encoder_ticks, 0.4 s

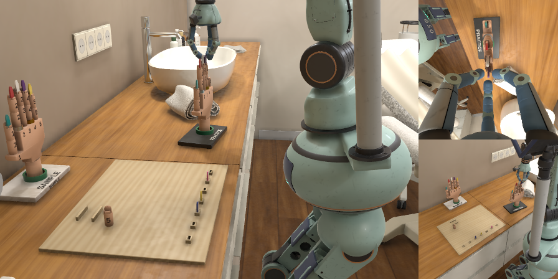R joints 28 -4 116 3 60 15, 316 -167 265, 0 -3 -100, 72 -69 2, 16, tips 0 -17 146, 14 9 147, -13 7 146. Torso joints 272. Base. Camera 150 1108 482, 12 -93 -36, -99 -12 -1
2363,1998,3368,2077,2736,2222,16,0,-17,146,14,9,147,-13,7,146,272,0,0,2048

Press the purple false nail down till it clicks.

2364,1990,3351,2083,2762,2222,16,0,-16,147,15,8,147,-14,7,146,272,0,0,2048
